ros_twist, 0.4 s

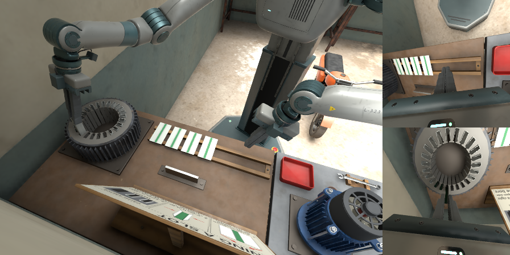R 859 -308 182, 34 5 -94, -14 99 0, 11. L 482 150 106, 13 -30 -95, -37 87 -32, 0. Base. Camera 919 258 670, -48 -42 -77, -68 73 2

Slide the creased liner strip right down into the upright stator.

right_twist: {linear: {x: 0.008, y: 0.001, z: -0.086}, angular: {x: -0.02, y: 0.03, z: 0.01}}
right_gripper: {position: 0.010}
left_twist: {linear: {x: 0.001, y: 0.001, z: 0.000}, angular: {x: 0.00, y: 0.00, z: 0.00}}
left_gripper: {position: 0.005}
cmd_vel: {linear: {x: 0.000, y: 0.000}, angular: {z: 0.000}}
